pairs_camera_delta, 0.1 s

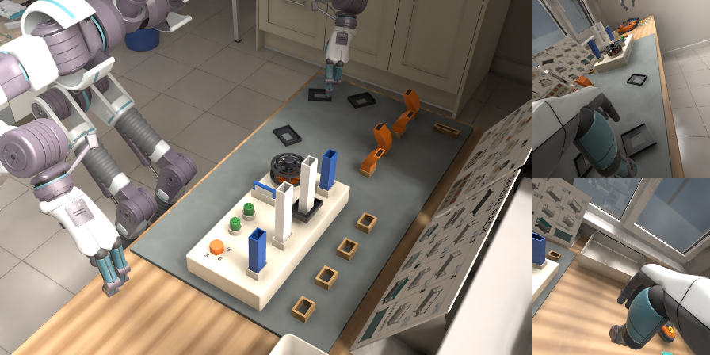R -289 165 1057, -2 73 68, 67 51 -54, 45, tips 22 26 153, 30 90 155, 6 91 155. L 191 -292 1810, -12 72 68, 6 -68 73, 56, tips 21 -6 153, 21 -110 154, 9 -54 93. Base. Camera 1077, 1 -73 -68

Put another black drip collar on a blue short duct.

R: position x=+0 y=+0 z=+0 grip=+1 thumb thumb_x=+0 thumb_y=+0 thumb_z=+0 index index_x=+0 index_y=+0 index_z=+0 | L: position x=+0 y=+7 z=+6 rotation rx=-0.1 ry=+0.1 rz=-0.2 grip=+1 thumb thumb_x=+0 thumb_y=+0 thumb_z=+0 index index_x=+0 index_y=+0 index_z=+0 middle middle_x=+0 middle_y=+0 middle_z=+0 | base forward=+0 left=+0 turn_left=+0.0
